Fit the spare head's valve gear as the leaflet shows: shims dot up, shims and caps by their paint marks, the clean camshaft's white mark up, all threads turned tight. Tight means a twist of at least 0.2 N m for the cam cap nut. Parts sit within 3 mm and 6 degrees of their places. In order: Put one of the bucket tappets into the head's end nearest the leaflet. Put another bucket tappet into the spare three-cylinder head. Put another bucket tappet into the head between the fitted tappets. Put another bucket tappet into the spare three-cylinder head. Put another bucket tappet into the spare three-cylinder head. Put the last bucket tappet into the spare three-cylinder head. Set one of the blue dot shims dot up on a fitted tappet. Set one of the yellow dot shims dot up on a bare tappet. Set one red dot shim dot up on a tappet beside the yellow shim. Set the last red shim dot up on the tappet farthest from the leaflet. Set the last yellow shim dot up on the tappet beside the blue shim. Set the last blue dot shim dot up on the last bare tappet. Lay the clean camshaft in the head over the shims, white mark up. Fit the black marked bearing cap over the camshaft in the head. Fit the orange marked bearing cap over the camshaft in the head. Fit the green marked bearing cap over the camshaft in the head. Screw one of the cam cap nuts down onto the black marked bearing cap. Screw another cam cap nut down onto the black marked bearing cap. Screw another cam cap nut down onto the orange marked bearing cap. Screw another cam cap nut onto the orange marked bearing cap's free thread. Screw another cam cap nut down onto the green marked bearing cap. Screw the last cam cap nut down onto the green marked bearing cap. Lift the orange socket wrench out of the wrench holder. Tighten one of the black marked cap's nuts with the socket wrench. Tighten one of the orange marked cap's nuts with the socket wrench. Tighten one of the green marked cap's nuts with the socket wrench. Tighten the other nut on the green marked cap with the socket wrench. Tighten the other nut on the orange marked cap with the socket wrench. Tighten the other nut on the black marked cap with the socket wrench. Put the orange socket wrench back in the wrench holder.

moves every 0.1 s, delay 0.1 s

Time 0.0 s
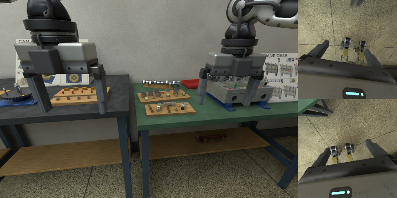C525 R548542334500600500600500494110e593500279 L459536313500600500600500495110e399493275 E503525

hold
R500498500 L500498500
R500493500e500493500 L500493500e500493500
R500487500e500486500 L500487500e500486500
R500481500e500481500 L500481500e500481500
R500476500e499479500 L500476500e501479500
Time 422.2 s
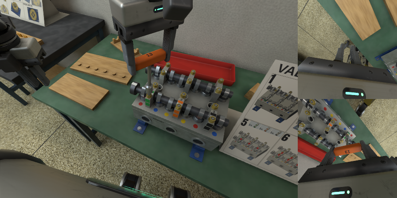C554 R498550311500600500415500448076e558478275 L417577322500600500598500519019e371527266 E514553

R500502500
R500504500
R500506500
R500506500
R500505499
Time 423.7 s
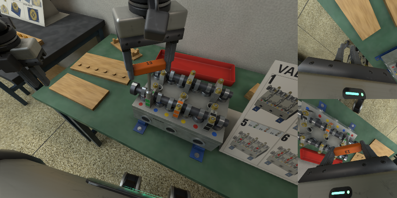C554 R498555311500600500403500477076e556477275 L417577322500600500598500519019e372527266 E514553

R500500500500539499500e486489488
R500499500500539499500
R500499500500539499500
R500499500500538499500
R500500500500531499500e496498497
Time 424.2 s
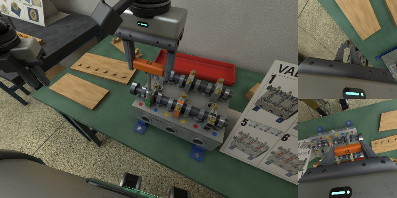C554 R498555311500600500412500547076e550472269 L417577321500600500598500519019e371527266 E514553

R500500500500524500500
R501499500500521500500
R500499500500521499500e500500500
R500499500500522499500
R501499500500522500500e501500500
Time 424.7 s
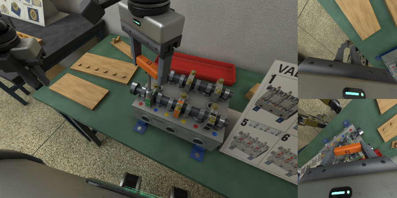C554 R498555311500600500439500580076e548471268 L417577322500600500598500519019e371528266 E514553

R501499500500522500500e502501501
R501499500500521500500
R500499500500514500500
R500499500500507499500
hold
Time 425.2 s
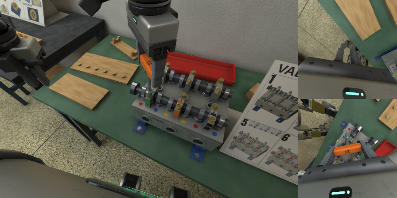C554 R498555311500600500463500593076e548471268 L417577321500600500598500519019e371527266 E514553

hold
R501499500500500500500
R501498500500496500500
R501488500500494499500
R501479500500491499500
R501480501500476500500
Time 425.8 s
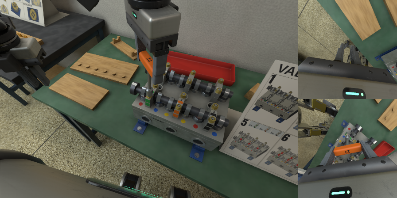C554 R498552311500600500458500591076e549471268 L417577321500600500598500519019e371528266 E514553

R501487503500458500500
R503494507500448500500
R505498510500444500500
R506502511499442500500
R506505511499442500500e513519517
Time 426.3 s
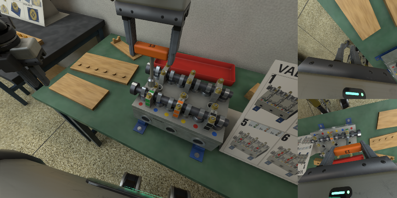C554 R499547314500600500404500529076e557476273 L417577322500600500598500519019e371528266 E514553

R505506511500443500500e511518514
R505505511500446501500e510518513
R505504510500459501500
R504504508500473500500
R502503505500487500500
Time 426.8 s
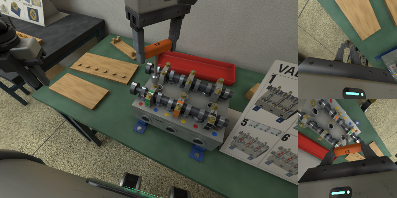C554 R502550320500600500418500442076e562485281 L417577321500600500598500519019e371528266 E514553

R501501502500496500500
hold
hold
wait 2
R499501500
R499503500
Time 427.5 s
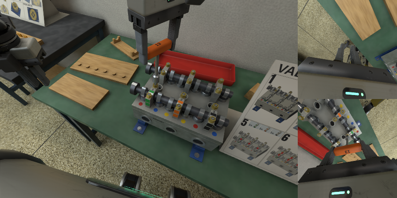C554 R503550321500600500423500436076e563487282 L417577322500600500598500519019e371528266 E514553

R500505500500499500500
R500505499
R500505500
R500505500
R500505500
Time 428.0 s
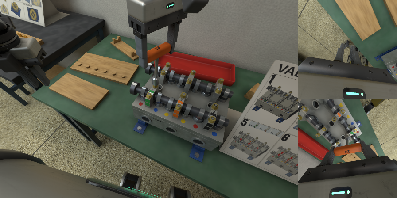C554 R503553321500600500423500436076e563488283 L417577322500600500598500519019e371527266 E514553

R500505500
R500504500
hold
hold
hold
R500500500500516500500
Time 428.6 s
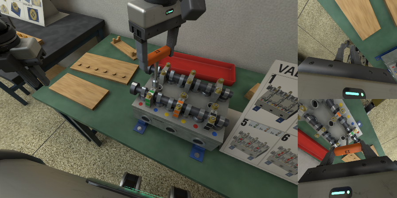C554 R503555321500600500423500436076e563489283 L417577322500600500598500519019e371528266 E514553

R500500500500532500500
R500499500501538500500
R500499500501538500500
R500499500500539500500e491488492
R500499500500539500500
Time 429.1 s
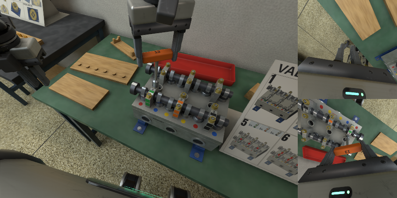C554 R503555321500600500402500482076e561485281 L417577322500600500598500519019e371528266 E514553

R500499500500539499500
R500499500500537499500
R500499500500531500500
R500499500500524500500
R500499500500521500500
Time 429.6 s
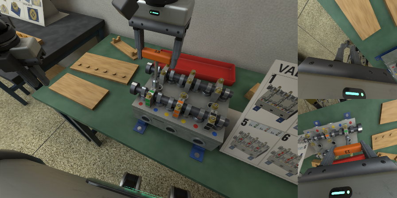C554 R503555321500600500412500547076e557480278 L417577321500600500598500519019e371527266 E514553

R500499500500521500500
R500499500500522500500
R500499500500522500500
R500499500500522500500
R500499500500521500500
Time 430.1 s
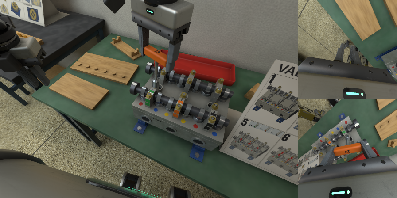C554 R502555321500600500434500575076e555478276 L417577321500600500598500519019e371527266 E514553

R500499500500515500500
hold
hold
R500499500500500500500
R500497500500496500500
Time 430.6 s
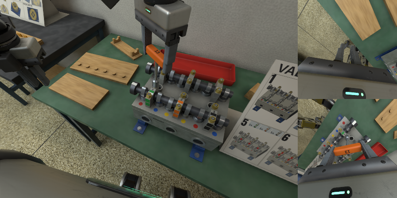C554 R502555321500600500448500585076e553477275 L417577321500600500598500519019e371527266 E514553

R501489500500495500500
R502481499500494500500
R506479497500481500500
R511484494500465500500e517498497
R517493492500456500500
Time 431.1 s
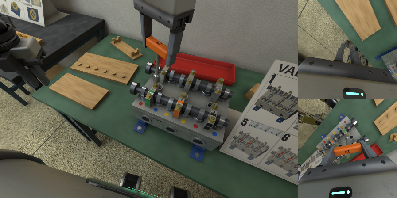C554 R504548320500600500435500576076e556476274 L417577322500600500598500519019e372528266 E514553

R521500490500452500500
R523505489500450500500
R523506489500450500500
R521505489500452500500
R520504490500456500500
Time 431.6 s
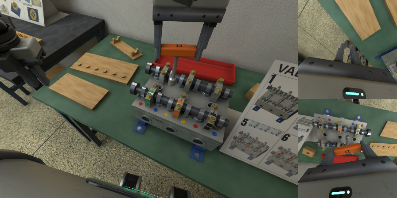C554 R515548315500600500400500498076e572480273 L417577321500600500598500519019e371528266 E514553

R517504492500467500500e520507497
R513503494500479500500
R507501496500490499500
hold
hold
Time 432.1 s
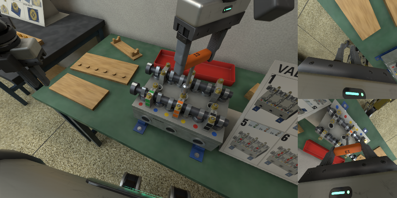C554 R522550311500600500415500448076e582484272 L417577322500600500598500519019e371528266 E514553

R499500500500500500500
R500502500
R500505500
R501506500
R501505500
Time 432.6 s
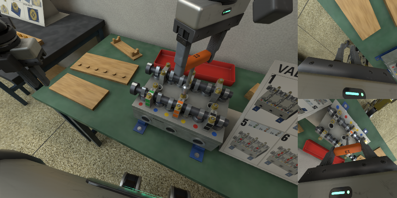C554 R522551311500600500415501447076e582484273 L417577321500600500598500519019e371527266 E514553

R501505499
R500506499
R500506500
R500506500
R500500500
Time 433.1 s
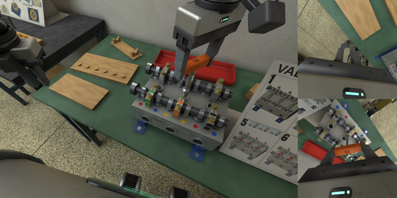C554 R523553311500600500415501447076e582485273 L417577322500600500598500519019e371528266 E514553

hold
hold
hold
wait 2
R500500500500502501500
R500501500500505501500
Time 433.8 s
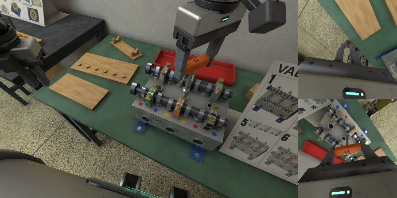C554 R523553311500600500415501447076e583485273 L417577321500600500598500519019e371528266 E514553

R500502500500508500500
R499503501500509500500
R500503501500510500500
R500503501500510500500
R500503500500509500500
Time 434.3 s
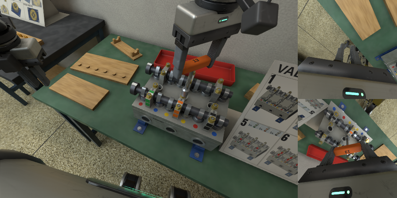C554 R523553311500600500409500460076e582484273 L417577322500600500598500519019e371528266 E514553

R500503500500509500500
R500503501500507500500
hold
hold
R500501500500496500500
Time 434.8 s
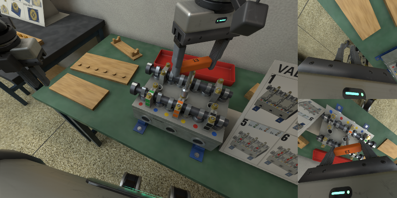C554 R523553311500600500404500472076e582483272 L417577322500600500598500519019e371528266 E514553

R500499500500491500500
R500497500500487500500
R500494501500484500500
R500494501501486500500
R501496500500490499500
